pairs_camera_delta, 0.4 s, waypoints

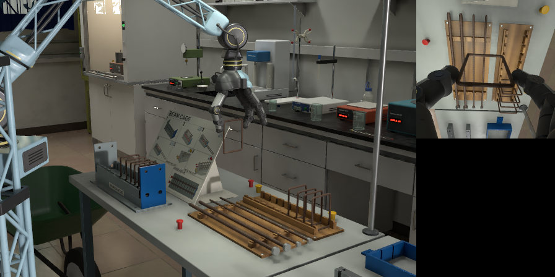R 80 -47 1663, 2 97 23, 83 -14 54, 76, tips 0 -51 176, 30 103 172, 0 48 178, -30 103 172. Base. Camera 621, 0 -97 -23

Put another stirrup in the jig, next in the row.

position x=-105 y=-36 z=+53 rotation rx=+0.3 ry=-0.2 rz=+0.9 grip=-15 thumb thumb_x=+0 thumb_y=+4 thumb_z=-1 index index_x=+0 index_y=+0 index_z=+0 middle middle_x=+0 middle_y=-6 middle_z=-1 ring ring_x=+0 ring_y=+0 ring_z=+0 | base forward=+0 left=+0 turn_left=+0.0
